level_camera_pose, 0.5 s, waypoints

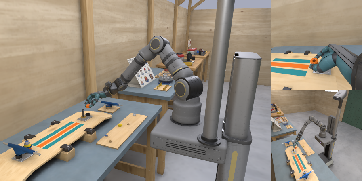R -258 418 1091, -44 61 -66, -83 0 56, 10, tips 13 23 104, 13 55 105, 6 38 53. Base. Camera 559, 0 29 96, 100 -1 0
R435604523456561434417500556010t500500500i500500500m500500500 B500500500

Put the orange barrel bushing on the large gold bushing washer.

R427607526454561435418500558000t501512497i502488497
